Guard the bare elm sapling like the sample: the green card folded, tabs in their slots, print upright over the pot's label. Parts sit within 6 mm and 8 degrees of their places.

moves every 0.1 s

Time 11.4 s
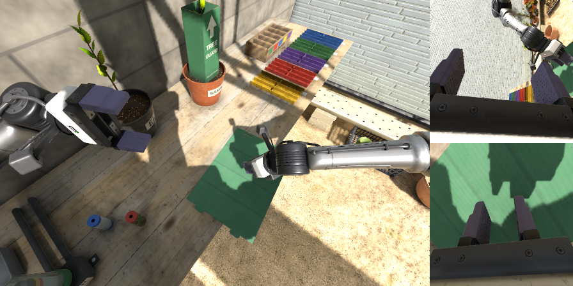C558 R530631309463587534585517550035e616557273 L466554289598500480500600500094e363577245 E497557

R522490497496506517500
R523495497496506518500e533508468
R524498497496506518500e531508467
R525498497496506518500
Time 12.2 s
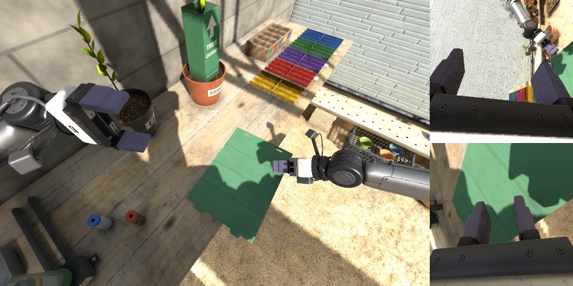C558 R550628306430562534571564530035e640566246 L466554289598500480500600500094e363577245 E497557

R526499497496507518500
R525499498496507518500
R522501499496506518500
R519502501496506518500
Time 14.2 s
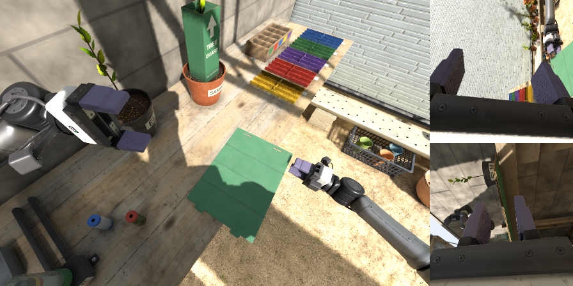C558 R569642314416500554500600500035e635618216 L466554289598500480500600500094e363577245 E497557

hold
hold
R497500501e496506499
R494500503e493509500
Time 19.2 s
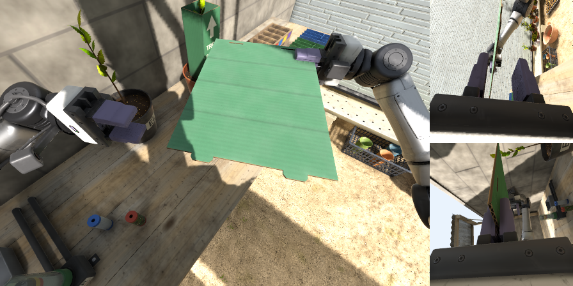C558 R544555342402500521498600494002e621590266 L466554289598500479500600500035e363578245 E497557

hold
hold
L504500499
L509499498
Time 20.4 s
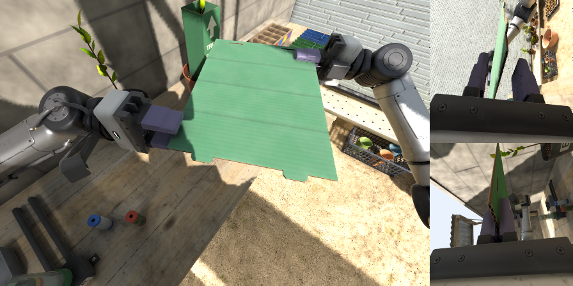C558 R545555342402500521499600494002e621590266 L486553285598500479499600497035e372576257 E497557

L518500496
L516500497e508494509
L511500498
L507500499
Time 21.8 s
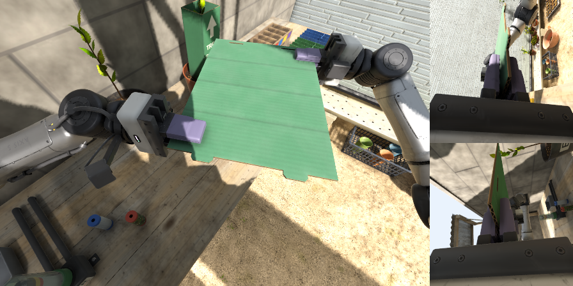C558 R545555342402500521499600494002e621590266 L494553283598500479499600497004e376575261 E497557

hold
hold
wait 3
R500499500503500499500 L500500500497500500500
R500499500506500499500 L500500500494500501500
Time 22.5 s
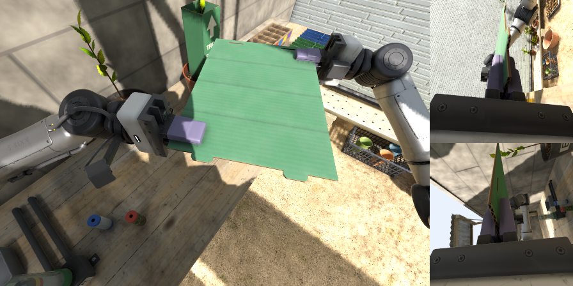C558 R545555342402500521499600496002e621590266 L494553283598500479499600496002e376575261 E497557

R500499500509500498500 L500501500491500502500
R500499500512500498500 L500501501489500502500
R500498499515500497500 L500501501486500503500
R499498498518500496500 L500500502483500504500
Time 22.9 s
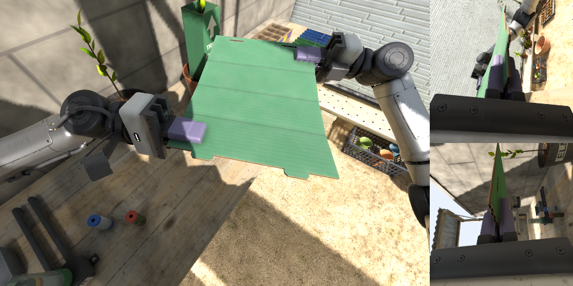C558 R545555342402500521503599512002e620592266 L494553284598500479496598481002e376573261 E497557

R499498498519500496500e499502500 L500500503481500504500
R499498497520500496500 L501501504481500504500
R499497496520500496500 L501501504482500504500
R499497496520500496500 L501502504482500504500
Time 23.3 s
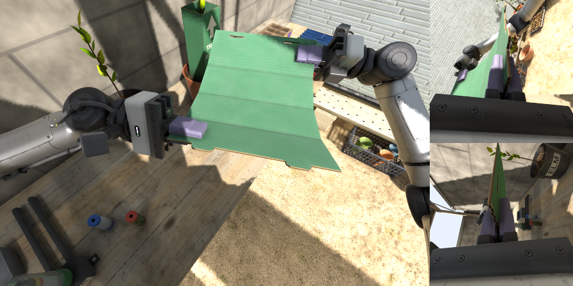C558 R544554341402500521508591539002e620593266 L494554285598500479490589456002e376571261 E497557

R498497495520500496500 L501501505481500504500e500489501
R499498494520500495500 L502501506481500504500
R499498494520500495500 L502500507481500504500
R499498493520500496500e500502498 L502501507481500504500
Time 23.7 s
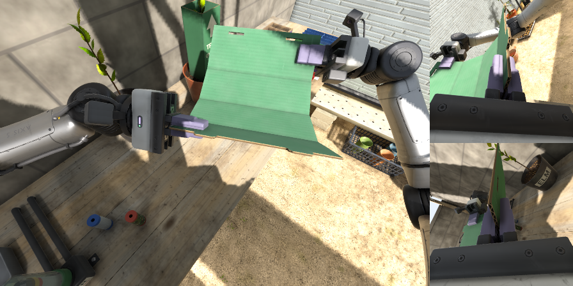C558 R544552339402500521514576564002e619595266 L494553288598500479486573434002e377566262 E497557

R498498493520500496500 L502501507482500504500
R498498492520500496500 L502501508482500504500
R498499492520500496500 L502501508481500504500
R498498491520500496500 L502501508481500504500
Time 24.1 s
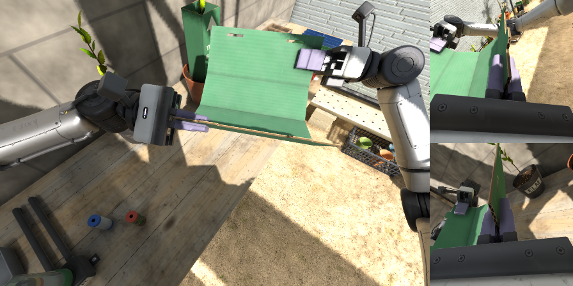C558 R543552335402500521518554582002e619597265 L495555291598500479482553417002e378564263 E497557

R498498491520500496500 L502501509482500504500
R498498491520500496500 L502501510482500504500
R498498491520500495500 L502500510481500504500
R498499490520500495500 L502500511481500504500
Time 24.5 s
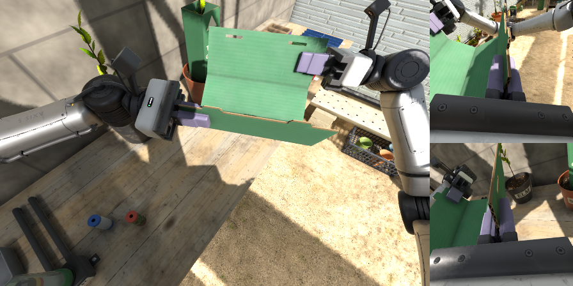C558 R542551331402500521521527594002e619600264 L496555295598500479479528406002e380561265 E497557

R497500490520500496500e502504496 L503501511481500504500e506490504
R497499489520499496500 L503501511482499504500e505489503
R498499489520500496500 L503500510482500504500e505490503
R498499489520500496500 L502500511482500504500
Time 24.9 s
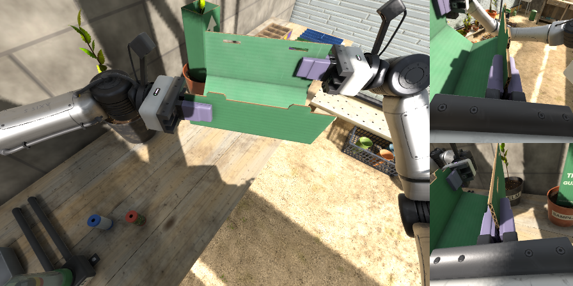C558 R541551327402500521521498598002e620602262 L497555299598500479479501402002e382557266 E497557

R497499489520500496500 L502500511481500504500
R497499489520500495500 L503501511481500504500
R498500489519500496500 L503501511482500504500
R498500489519500496500 L503500511482500504500
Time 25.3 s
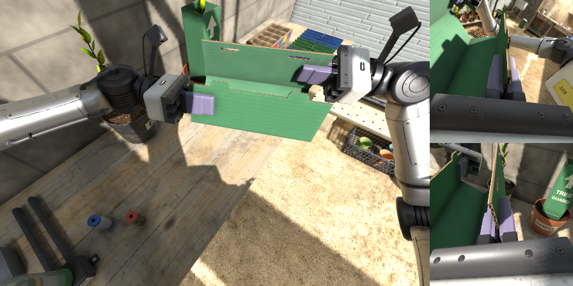C558 R540551322402500522520469593002e619604261 L498555304598500478479474406002e385555268 E497557

R497500490520500496500 L502500511481500504500
R497500490520499495500 L502500511482499504500
R498500491517500496500 L502500509484499503500e507490503
R498501492514500497500 L502500508487500503500e506490502
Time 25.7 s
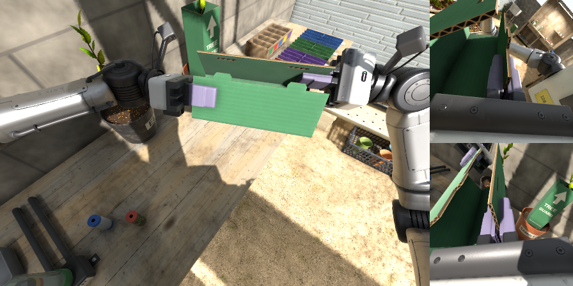C558 R539551318402501521517444581002e619607260 L499555309598500479482450415002e388552270 E497557

R499501495511500498500 L502500506490500503500
R499500497508500498500 L501501504493500502500
L500500502496500501500
R500500499
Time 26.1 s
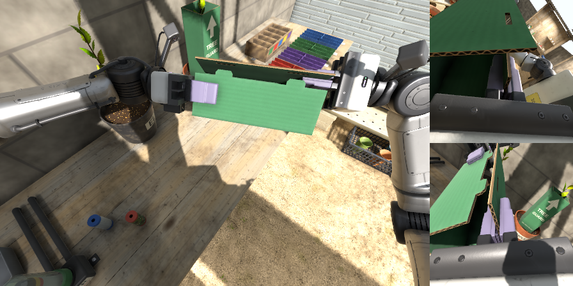C558 R539551316402500521516435574002e618608259 L499555310598500479483441421002e390550270 E497557

hold
hold
R500500500502500499500 L500500500499500500500
R500501500503500499500 L500500501498500500500
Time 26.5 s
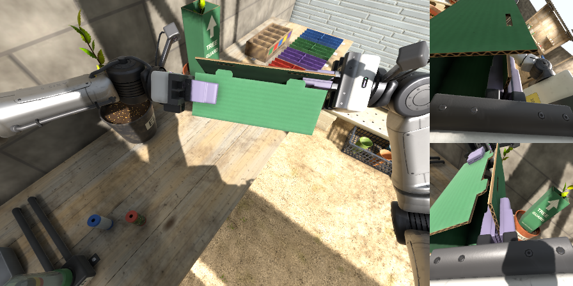C558 R539551316402500522516435574002e618608259 L499555310598500479483441421002e390550270 E497557

R500501500503500499500 L500500501497500501500
L500499500
R500501499502500499500 L500499500497500501500
R500502499503500499500 L500499500497500501500
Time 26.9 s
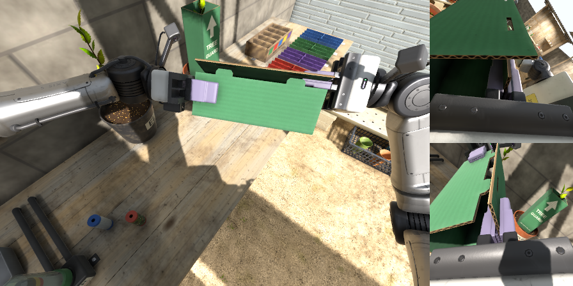C558 R539551316402500521516433572002e618609259 L499555311598500479483438423002e390549270 E497557

R500502499504500499500 L500498501497500501500
R500502500504500499500 L500498501497500501500
R500502499504500499500 L500498501496500501500
R500502499503500499500 L500498501496500501500
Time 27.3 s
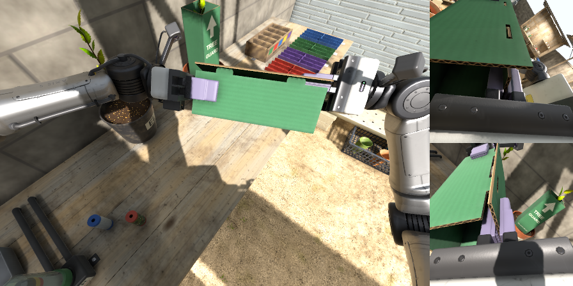C558 R539552316402500521515429569002e618610259 L499554311598500479484435426002e390548270 E497557

R500501499504500498500 L500498501496500501500
R500502499504500498500 L500498501496500501500
R500502499504500499500 L500498501496500501500
R500502499504500499500 L500498501496500501500
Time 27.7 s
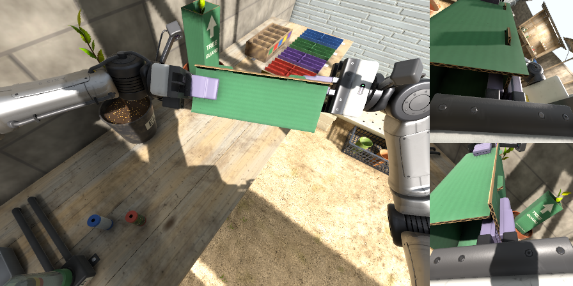C558 R539553315402500522515426566002e618611258 L499553311598501478485431429002e391547270 E497557

R500501499504500498500
hold
R500500500500500499500e503497499 L500500500
R500500500497500500500e504496499 L500500500500499499500
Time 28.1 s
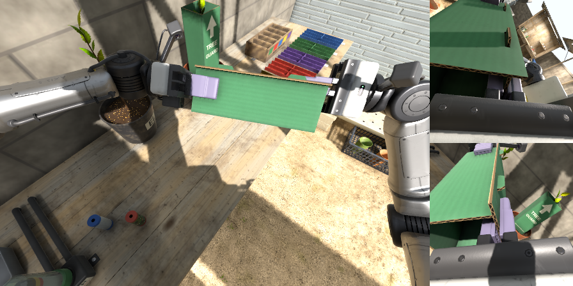C558 R539553315402500522515426565003e618610258 L499553311598501478485431430002e391547270 E497557

hold
R500500500 L500500500
L500500500
hold
E500498
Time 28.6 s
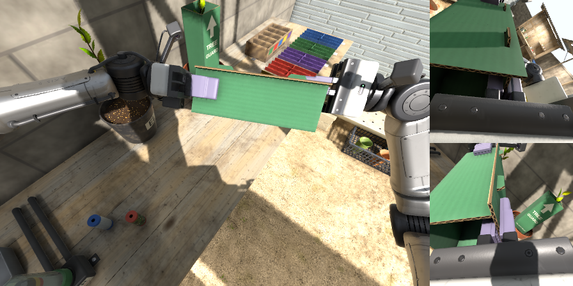C558 R539553315402500522514427566002e619610258 L499553311598500479485431429002e391547270 E497557

R500500500499500500500 E504481
E510452
E516421
E520402
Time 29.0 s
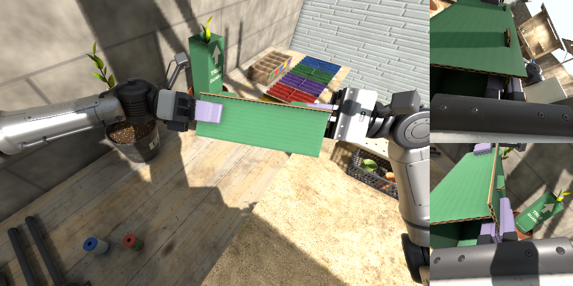C549 R541557311403500525517427566002e619613252 L502557309597500476482431430002e392551271 E499548

E519403
E515426
hold
hold
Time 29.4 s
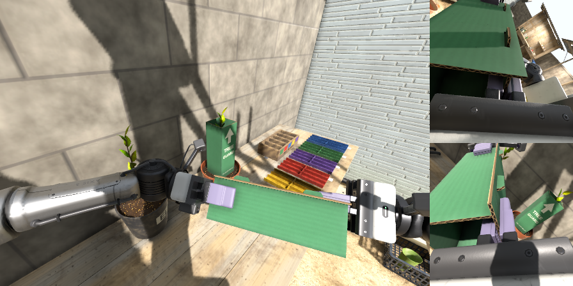C529 R547566305405500531521427565002e621623240 L508567305595500469477431431002e396561275 E503528

hold
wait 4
L500500500501500500520
hold
hold
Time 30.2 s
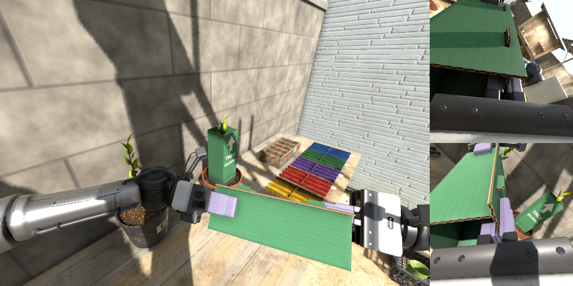C528 R548567304405500532522427565002e621624239 L508567305595500468477431431002e396561276 E503527

R500500500498500500500
L500500500500500500500
R500499500500500500500
hold
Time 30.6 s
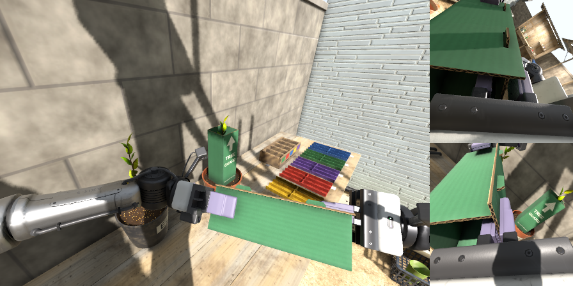C528 R548567304405501532521428566002e621623239 L508567305595500468477431431022e396561276 E503527

hold
L497500501500500500540
L491500503500500500540
L482500506500500500540
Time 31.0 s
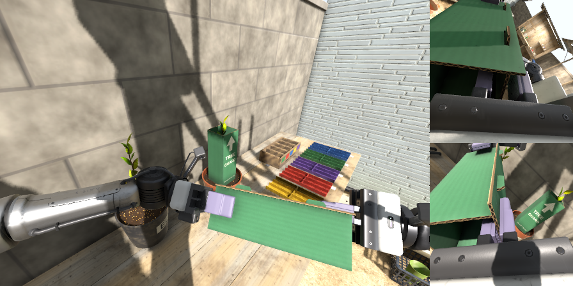C528 R548567304405501532521428566002e621623239 L507567305595500468477431431022e395562275 E503527

L474500509500500500540
R501500501499500503500 L471499509501499500540e483499490
R502500501498500506500 L473498507502498499540e483498489
R503499502495500510500 L479496502504496498540
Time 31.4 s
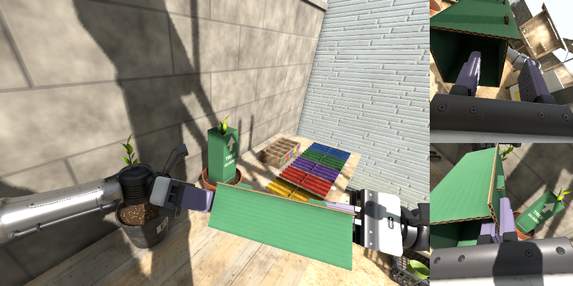C528 R548567305405498532524429567002e621625239 L496567309595500470478432430058e388562271 E503527

R503499503492499514500 L488495498505495498536
R503499503491498516500 L495492495506494498500
R503499504491498517500 L497491495506494498500
R503499504492497517500 L497489495506494498500
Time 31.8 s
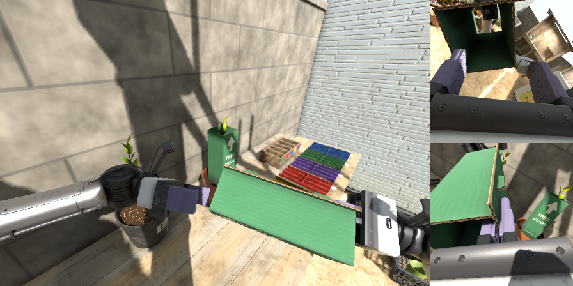C528 R550566306407481531537445575002e617631238 L492564307598499478482439423094e382562267 E503527

R501500504492496517500 L497488495506494498500
R500500504492496517500 L498487496506493498500
R499499503491495517500 L499486496506493497500
R499499503492495517500 L500485496507494497500
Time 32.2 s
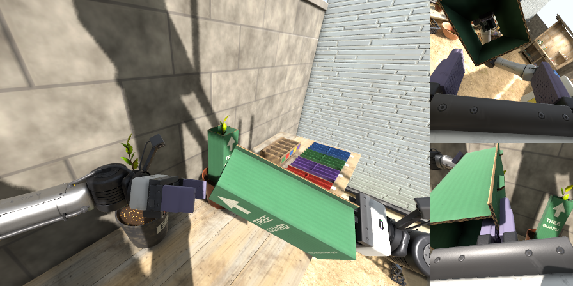C528 R550566307412462529543465583002e609640238 L491559305599497487488446416094e379561264 E503527

R498499504492494516500e481515501 L501485497506494498500
R497500504493493516500e480514502 L502484497506494498500
R496499505493493516500e477515503 L503484497506494497500
R495499504493492516500 L504484497506494497500
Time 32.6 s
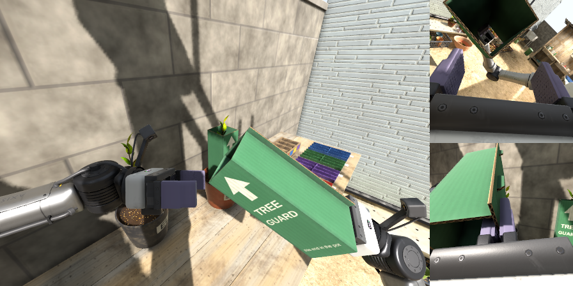C528 R549566309421445526541484590002e600646238 L492552304600495496494455411094e377560263 E503527

R494498504493492516500 L505485497506493498500
R493498504494491516500 L507484497506493498500
R493498504495491516500 L508485497507494498500
R492497504495490516500 L510485498507494497500
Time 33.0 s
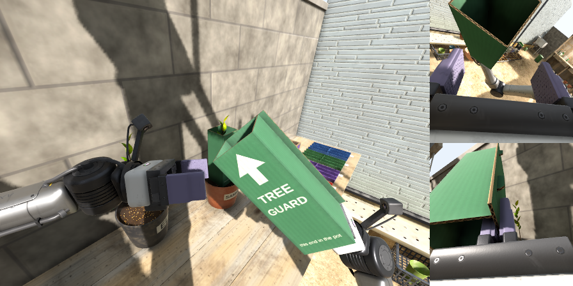C528 R546565311432430522530501595002e587652241 L495545303600492504501463407094e377559262 E503527

R491496504495490515500 L511487498506494497500
R490496504496489515500 L512488498506494498500
R490495504496489515500e457506506 L512489498506493498500
R489494504497489515500e455504506 L513491498506493497500
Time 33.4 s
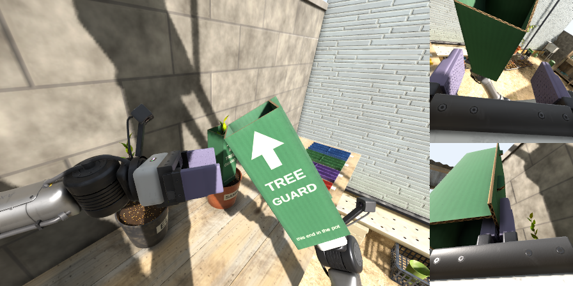C528 R542563313446418518513512598002e571655243 L500540302598487513509472404094e380559265 E503527

R488494504497488515500e452502506 L514492498506494497500
R488493504498487515500e452500507 L515494499506494498500
R487492504498487514500e457497506 L515495499506494498500
R487491503499488513500e465495505 L514498499506494498500
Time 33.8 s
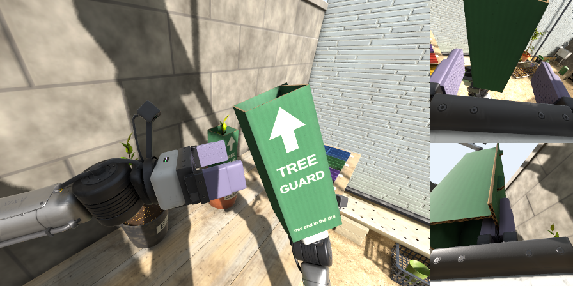C528 R537560314462408512491516598002e552655246 L506537301596483521517480403094e385562269 E503527

R490492502499490511500e472494504 L513500500505495498500
R493493502500492508500 L510501500504496498500
R494495501500494506500 L507501501503497498500
R496497501500497504500 L504501500
